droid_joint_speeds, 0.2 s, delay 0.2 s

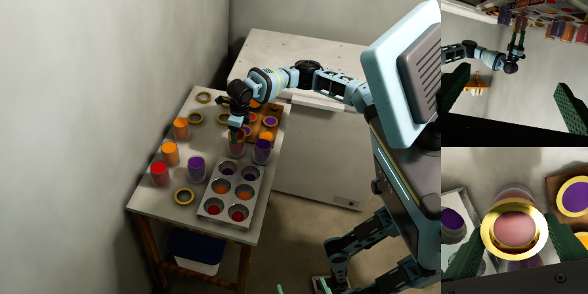R joints 80 64 -51 99 77 -99 -124, 486 -422 101, 0 0 -100, -46 -89 0, 70. L joints 114 72 -110 108 -6 51 75, 439 206 192, 2 -98 -20, 100 2 0, 100. Torso joints 431. Base. Camera 686 484 1054, -10 -66 -74, -99 14 1

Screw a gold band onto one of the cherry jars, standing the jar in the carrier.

[0.02, 0.01, -0.05, -0.01, 0.01, 0.04, 1.76, 0.48, 0.00, 0.00, 0.00, 0.00, 0.00, 0.00, 0.00, 0.09, 0.000, 0.000, 0.000, 0.00]
